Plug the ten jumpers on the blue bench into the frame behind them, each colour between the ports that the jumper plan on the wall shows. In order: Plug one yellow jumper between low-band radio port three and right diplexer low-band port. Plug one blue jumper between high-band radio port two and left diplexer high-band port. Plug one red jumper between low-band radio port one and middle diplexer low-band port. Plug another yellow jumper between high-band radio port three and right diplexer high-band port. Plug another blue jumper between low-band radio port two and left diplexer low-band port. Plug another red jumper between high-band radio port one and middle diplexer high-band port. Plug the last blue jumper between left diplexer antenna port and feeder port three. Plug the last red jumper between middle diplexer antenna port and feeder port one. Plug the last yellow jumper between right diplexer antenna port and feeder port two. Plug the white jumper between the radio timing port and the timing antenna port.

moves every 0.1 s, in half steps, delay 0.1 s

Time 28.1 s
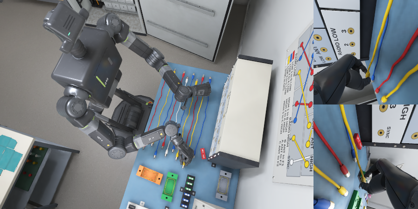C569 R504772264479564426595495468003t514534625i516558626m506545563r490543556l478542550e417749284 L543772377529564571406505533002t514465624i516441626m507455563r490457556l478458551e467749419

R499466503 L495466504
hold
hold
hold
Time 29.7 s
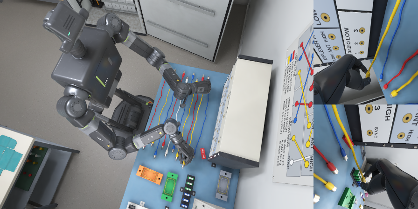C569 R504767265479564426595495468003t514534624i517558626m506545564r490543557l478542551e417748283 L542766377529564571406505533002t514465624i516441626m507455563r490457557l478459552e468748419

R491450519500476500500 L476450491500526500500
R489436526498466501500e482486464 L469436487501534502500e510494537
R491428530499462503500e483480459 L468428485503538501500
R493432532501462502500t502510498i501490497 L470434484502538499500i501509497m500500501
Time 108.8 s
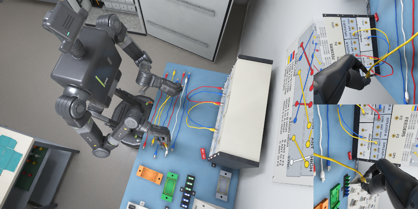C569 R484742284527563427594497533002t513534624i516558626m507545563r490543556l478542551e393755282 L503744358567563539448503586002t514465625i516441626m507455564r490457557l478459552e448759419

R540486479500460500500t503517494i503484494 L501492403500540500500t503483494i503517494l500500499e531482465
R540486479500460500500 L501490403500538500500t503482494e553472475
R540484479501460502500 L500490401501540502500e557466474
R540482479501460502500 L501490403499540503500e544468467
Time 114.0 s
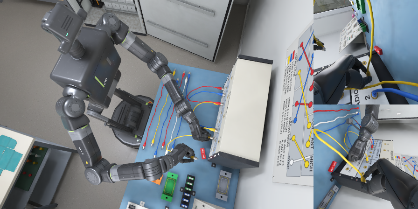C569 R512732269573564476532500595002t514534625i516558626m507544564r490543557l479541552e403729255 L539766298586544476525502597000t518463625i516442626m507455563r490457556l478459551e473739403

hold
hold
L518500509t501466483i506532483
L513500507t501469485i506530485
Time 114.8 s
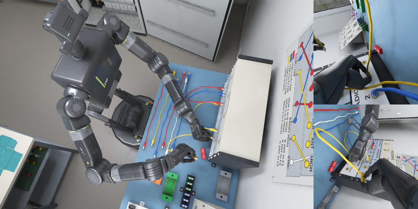C569 R513733269573564476532500595002t514534625i516558626m507544564r490543557l479541552e403729255 L540767298587544477525502597002t517465624i516441625m507456566r490460559l478460553e473739403

L487486506501500504500t497508500i499492501m499500506e509492510
L476476510502502508500t499505500i500496500r500500502l500500502e514492517
L461458515504504511500t499503500i500499500m500500502
L445448519505504515500i500501500
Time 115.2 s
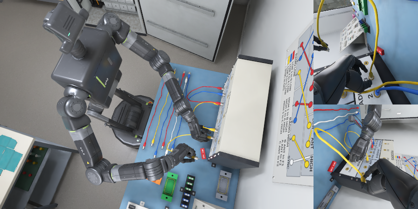C569 R513732269573564476532500595002t514534625i516558626m507544564r490543557l479541552e403729255 L536763299585547477526501597013t515473624i515433625m506457573r490460565l478460558e475738405

L432436524505504517500t500501500l501500501
L424430526507504515500
L421426527506504513500t501499500
R499496504 L424428530504502513500
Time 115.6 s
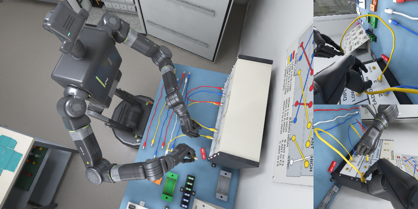C569 R513732269573564476532500595002t514534625i516558626m507544564r490543557l479541552e402729255 L520749304578558476529500596014t515474624i515434626m506457574r490460566l479461559e479736413

R504496518 L437434541504500513500t500498500
R510498539 L458446553504498511500
R520500563500498500500 L488462575502494506500
R532504574 L514476592501490502500e498512561
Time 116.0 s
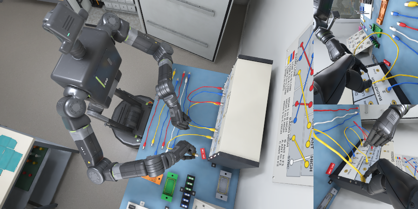C569 R515733276573564476531500595002t514534625i516558626m507544564r490543557l479541552e406730257 L511738314574564479528500596012t515472624i515434626m506457574r490460566l479461559e481735419

R542516560 L526484603501488502500e493512571
R548530533 L529486606501488502500e496504579
R545534505 L529486604500488500500
R538532494 L528488600500490500500
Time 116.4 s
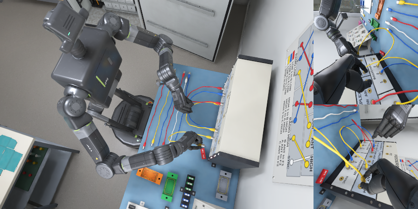C569 R524737284573565477531500595002t514534625i516558626m507544564r490543557l479541552e412733261 L516736334575564484521500598012t515472624i515434626m506457574r490460566l479461559e480736431

R525520492 L526486603502490499500
R513512496t501509497i501492498 L528484602502488499500
L529484604500488500500
R501500502 L528486602500488500500
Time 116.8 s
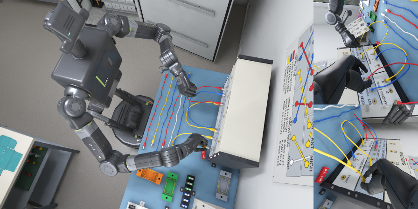C569 R529742282573564477531500595002t514534624i516559626m507544564r490543557l479541552e416734264 L522733355576564490513500599012t515472624i515434626m506457574r490460566l479461559e479733450

L529486604500488500500
L528486602500488500500
L528486600500488500500
L526488595500490500500
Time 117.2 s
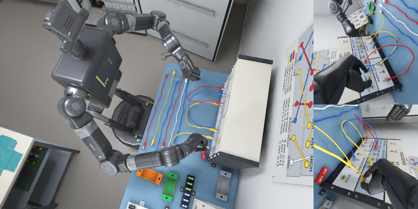C569 R529742283573564477531500595002t514535624i516559626m507544564r490543557l479541552e417734264 L529730379577564497504500600012t515472624i515434626m506457574r490460566l479461559e472725473

L520490577502492499500
L513492555502494499500
L506494525
L501496508500498500500
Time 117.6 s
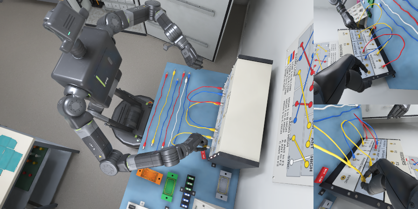C569 R529742283573564476531500595002t514535624i516559626m507544564r490543557l479541552e417734264 L532729391577564500499500600012t515472624i515434626m506457574r490460566l479461559e467719482

hold
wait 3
L497498499
R497496497
L497498499
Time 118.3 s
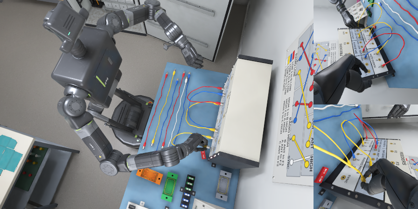C569 R529742283573564477531500595002t514535624i516559626m507544564r490543557l479541552e417734264 L533729391577564501499500600012t515472624i515434626m506457574r490460566l479461559e467719482

hold
R496498501
hold
R500498500500502500500
R506498498500504500500
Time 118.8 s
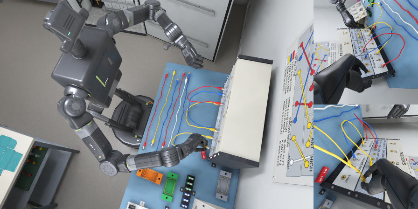C569 R529742282573564477531500595002t514535624i516559626m507544564r490543557l479541552e416734264 L533729391577564501499500600012t515472624i515434626m506457574r490460566l479461559e467719482

R511498496500506500500
R513498496500506500500
R511498496499504498500
R510498497499502496500
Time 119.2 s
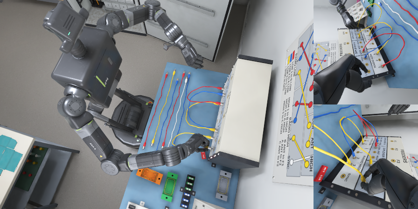C569 R532742281572564474535500594002t514535624i516559626m507544564r490543557l479541552e419733265 L533729391577564501499500600012t515472624i515434626m506457574r490460566l479461559e467719482

R505498496496500489500
R501498497493500477500
R499500496491502471500i501489496
R501500496490502469500t501510497i501488496
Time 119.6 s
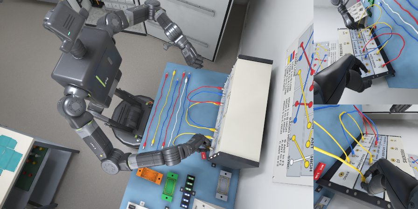C569 R533742281578556471535499594002t514535624i516559626m507544564r490543557l479541552e415737266 L532729391577564501499500600012t515472624i515434626m506457574r490460566l479461559e467719482

R501498496493502477500t501512496i501487495m500501499r499500499
Rt501515495i502486495l500501499
Rt502516495i503485495
Rt502517494i503484494
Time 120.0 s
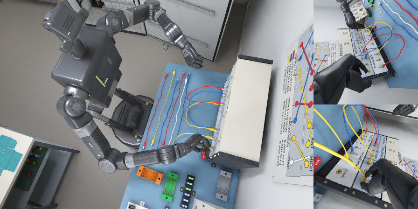C569 R533742281584545469536498593002t514534624i516558626m507545563r490543557l478541551e412739267 L532729391577564501499500600012t515472624i515434626m506457574r490460566l479461559e467719482

hold
hold
R505494494499500498500t503525490i504475489l500500501
R508494493t504534483i506466481
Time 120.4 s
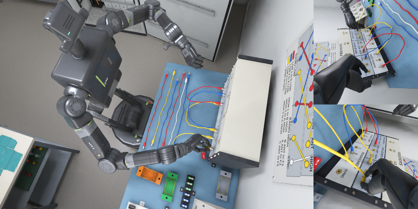C569 R533742281584545469536498593002t515535624i517558626m507545563r489543556l478542551e412739267 L532729391577564501499500600012t515472624i515434626m506457574r490460566l479461559e467719482

R512494490t505535483i507466481
R513496489l501500500
R517496486i507466481
R519496486
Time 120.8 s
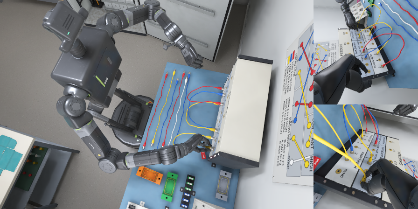C569 R534742281584545469535498594001t515535624i516557626m507545563r489543556l478542552e413739267 L532729392577564501499500600012t515472624i515434626m506457574r490460566l479461559e467719482

R519496486
R520496485t505534483i507465480
hold
hold
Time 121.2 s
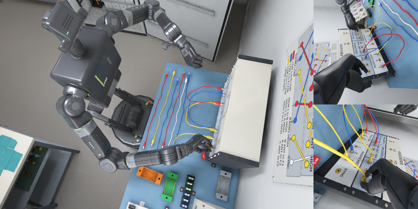C569 R535742281584545470535498594001t515535624i517557625m507545563r489543556l478542551e414738267 L531729392577564501499500600012t515472624i515434626m506457574r490460566l479461559e467719482

hold
R515498487
R510498491t503527489i505473487
R503498495t501509497i501490497
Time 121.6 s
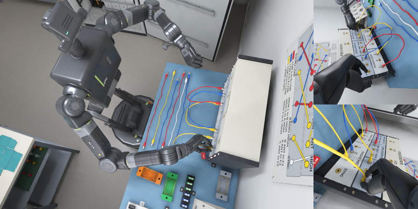C569 R535742281584545470535499594001t515535624i517557625m507545563r489543556l478542551e414738267 L532729392577564501499500600012t515472624i515434626m506457574r490460566l479461559e467719482

R497496499t500499500i500501500
R498496501
R496494499500500500500t501499500i500501500
R484484503501498504500t501498500i500502500e497500499
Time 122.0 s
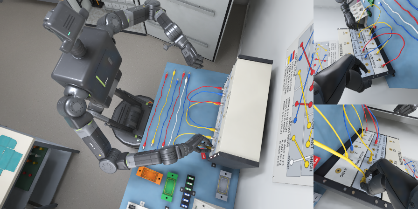C569 R535742281584544469535499594005t515533624i516559626m507545563r489543556l478542551e413739267 L533729391577564501499500600012t515472624i515434626m506457574r490460566l479461559e467719482

R471472507503498510500
R456462512505498515500t500497500i499505499m500498503r500499502l500498502
R445456513505502517500m500499504r501497504l500499502
R440468510505512515500m500499507r501498506l501498505
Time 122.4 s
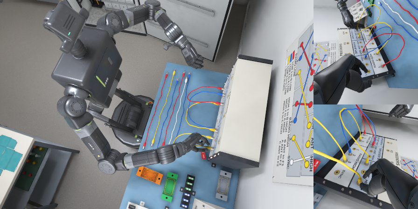C569 R529737282581550471534499594008t515531624i516561626m507545564r489542557l478541552e412737265 L533729391577564501499500600012t515472624i515434626m506457574r490460566l479461559e467719482

R444488507506524511500r500499504 Lt500499500i500501500
R449506504504532505500m500500502l500500503 L496498501500498500500t500495499i500506499m500500499
R454514500503536501500m500500502r500500502l500500503 L494502502500494500500t500499500i500501500m500499500
R456518499502538499500r500500502l500500502 L490508507500486500500
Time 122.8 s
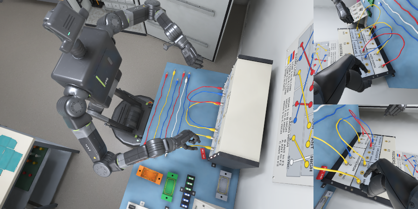C569 R516735283571558459551499586010t515529624i515565625m507544570r490540563l478540557e404740264 L532729392577564502498500600008t515470624i515437625m506457574r490460566l479461559e467719482

R455518497502540499500m499500502r500500502 L485516513500476500500m500500501
R455518497502540499500m499500502r500500502l501500501e480544548 L483520518500468500500
R455518497502540499500m500500502 L481524521500462500500
R455518497500540500500m500500502 L481526521500460500500
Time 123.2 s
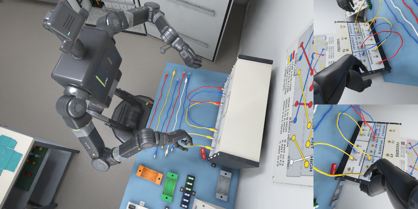C569 R507739282557558442573497569010t515529624i515565625m506543573r490540565l479539559e399749273 L530733395575564516480500598010t515471624i515435626m506457575r490460566l479461559e464725480

R457518497501540502500 L481526521500460500500
R457518497501540502500 L481526521502460499500
R459518496502540499500 L483524520502460499500
R459518496502540499500 L483524520500460500500
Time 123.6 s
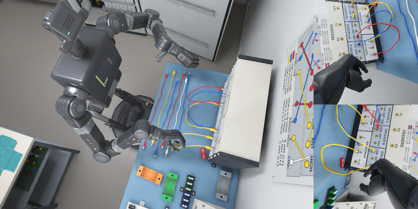C569 R497743281538559429589497545010t515529624i515565625m506543574r490540566l479539559e396756284 L526739401567564536452500588010t515471624i515435626m506457575r490460566l479461559e463733474

R456518495501540502500 L484526522500460500500
R456518495501540502500 L484526522502462499500
R461520496501540502500 L484526522502462499500
R465524496503540501500 L484526522500460500500
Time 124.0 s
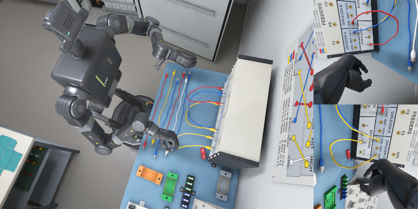C569 R488747280519560422598496521010t515529624i515565625m506543574r490540566l479539559e395759292 L522744405556564552432500573010t515471624i515435626m506457575r490460566l479461559e461739468

R472532498503538501500 L485528519500460500500
R489548504503538501500e512506525 L489540512503462501500
R507566510503538503500e528498504 L495554504503462501500
R519574513505536503500e539494504 L502572493500462500500
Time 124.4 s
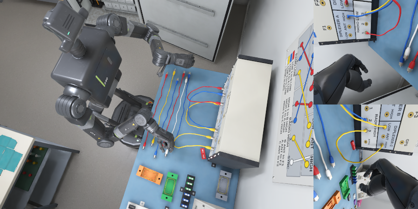C569 R482754280496562422600497493010t515529624i515565625m506543574r490540566l479539559e396762300 L519751410539564566414500551010t515471624i515435626m506457575r490460566l479461559e460745461

R524574516505534503500e539498525 L505586484500462500500
R526560523505524503500 L507582477500470500500
R524546530503512501500 L506566473500480500500
R519528527500504500500 L504542473500490500500
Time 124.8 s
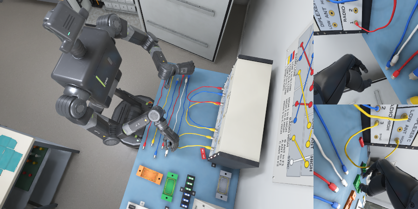C569 R486769284477564427595500470010t515529624i515565625m506543574r490540566l479539559e403762304 L519767408520564574404500527010t515471624i515435626m506457575r490460566l479461559e457752449

R512516519 L502522479
R506506511 L500508487
hold
hold
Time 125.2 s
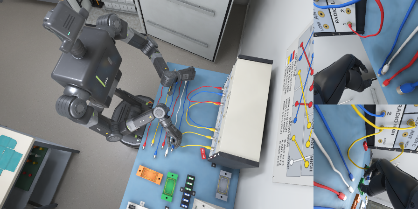C569 R489774288475564427595500468010t515529624i515565625m506543574r490540566l479539559e406762308 L520774403517564575403500523010t515471624i515435626m506457575r490460566l479461559e456754443

hold
hold
R499498498
R501500497 L500498500
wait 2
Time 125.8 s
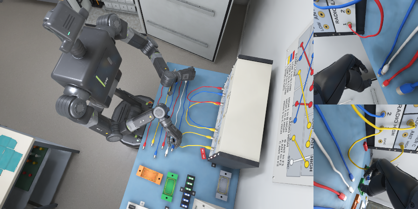C569 R489774288475564427595500468010t515529624i515565625m506543574r490540566l479539559e406762308 L520774403517564575403500523010t515471624i515435626m506457575r490460566l479461559e456754443

L500498500
hold
R498500501t500501500i500499500 L500500500
R498508501499502498500t500503500i500498500 L500508500499500496500
R496520501499502496500t501507498i501494498m500500498r500500498l500500498 L498520501498500494500
R496532501498502494500t499500500i500501500m500500501r500500501l500499500 L499532503500498494500
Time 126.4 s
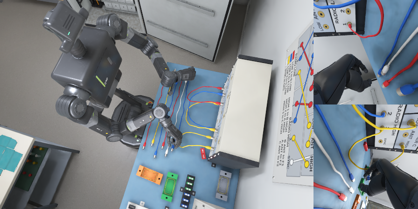C569 R489775288475564427595499468009t515530624i515564625m506543574r490540566l479539559e406762308 L520774403518565574403501523010t515471624i515435626m506457575r490460566l479461559e456754444

R496538499498502492500t500503500i500498500m500501500r500501500l500499500e486500488 L499538503500498494500
R498536501t500506499i500494499m500500498r500501498l500500498e493498479 L498536501
R497530499t500498501i499501501m500500501r500500501l500500501e498498480 L499530498499500498500
R499520498i499503501m500500501r500499501e499500490 L499520498
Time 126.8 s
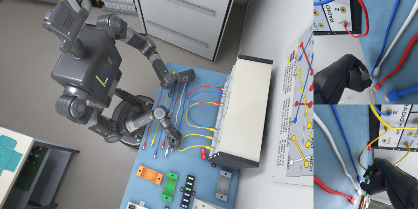C569 R489782288477564427594495466002t515535624i516560624m506544573r490541565l479539558e404762306 L520782404520564574403504522010t515471624i515435626m506457575r490460566l479461559e453755444

R499512498 L499514498
R500506500
hold
Rt502498500
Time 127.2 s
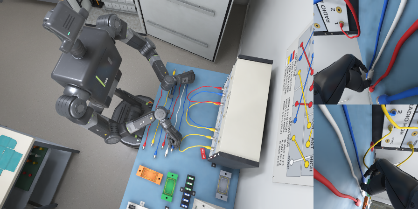C569 R489785288477564427594495466006t513532624i515563625m506544574r490540566l479539560e404762305 L520785404520564574403505522010t513471624i515435626m506457575r490460566l479461559e453756444

Rt502503500i500497500 Lt502497500i500503500
Rt502505500i501495500 Lt502495500i500505500
Ri501495500 Li500506500
Rt502506500i501494500 Lt502495500i501506500
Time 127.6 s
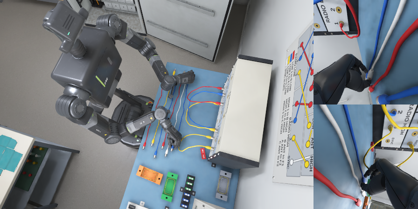C569 R489785288477564427594495466004t513534625i515561626m506544574r490540566l479539560e404762305 L520785404520564574403505522006t513468624i515439626m506457575r490460566l479461559e453756444

Rt502505499i501494499l500501499 Lt502495500i501506500
Rt503510497i502489497m500500498r500501498l500501498 Lt502498500i501504499
Rt503515495i503484494m500500497r500500497l501500497 Lt502494498i501507497m500500498r500500499l500500499
Ri502485495m500500497r500500497l501501497 Lt502490496i502511495m500500497r500500497l500500497
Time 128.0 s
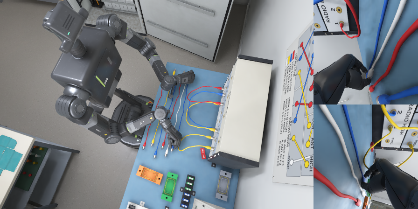C569 R489785288477564427594495467002t514535625i516560626m506544573r490540565l478539559e404762305 L520785404520564574403505522003t514467625i516441626m506457575r490460566l479461559e453756444

Rm500500497r500500497 Lt503488496i502512496m500500497
Rm500500497r500500497l500500498 Lm500500497r500500497l500500498
Rm500500497r500500497l500500498 Lm500500497r500500497l501499498
Lm500500497l501499498
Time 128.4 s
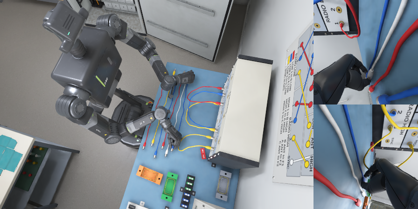C569 R489785288477564427594495467001t513536625i516559626m506544569r490540561l479540555e404762305 L520785404520564574403505522002t514466624i516442626m506456571r490460562l479460556e453756444

Rm500500497r500501497l500501498 Lm500500497r500500497l500499498
hold
R497498499t503516495i503483494m500500497r500501498l500501498 L498498501t502486496i502513495m500500497r500499497l500500498
R497484499t503518494i503482493m500500497r499501498l500501498 L498482501t502484495i502515494m500500497l500500498
R494464500t503516495i503484494 L494464502t502487496i502513495m500500497
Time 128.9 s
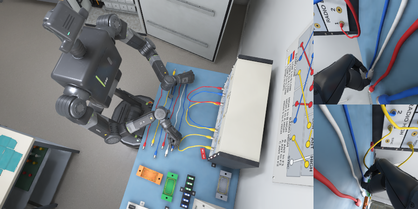C569 R489785288477564427594495467001t514536625i516559626m507544565r490541558l478541553e403762305 L520785404520564574403505522002t514466624i516442626m506456567r491460559l479459553e453756444

R477446505t502511497i502489496m500501498r500501499 L481446506t502491498i501508498m500500497r499499499l500499499
R454440513t502510497i502490497m500501500r500501500 L464440511t502493498i501506498m500499498e485502513
R428446523 L445444517m500499500r499498499e454518506
R412454528t502512497i501489497 L431456520t501492497i501508497r500499500e429530500
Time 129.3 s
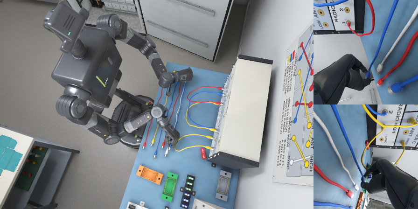C569 R484776290477564427594495467002t514535625i516559626m507545563r490542556l478542551e401762305 L516776405520564574403505522003t514466624i516442626m507456563r490458557l478458551e452756446

R417466524t502513496i501487496 L435466520t501490497i501509497r500499500e428528498
R436474518t502515495i502485495 L450474516t502488497i502511497m500500499e444518497
R466486511t503516495i503484494m500500499 L475486508t501490497i501509497r500499499e469510495
Rt503518494i503482493r500501499 Lt501493498i501507498
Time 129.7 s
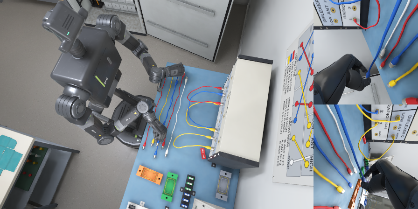C569 R467768295478564427594495467002t514536625i516559626m507545563r490542556l478542551e390764305 L503768409520564574403505522003t514466624i516442626m507455563r490457557l478458551e437761445

Rt502513496i502487496 Lm500500501r500501500
Rt501510497i501491497 Lr500501501
Rm500500501r500500501 Ll500500501
Rt502510497l500500501
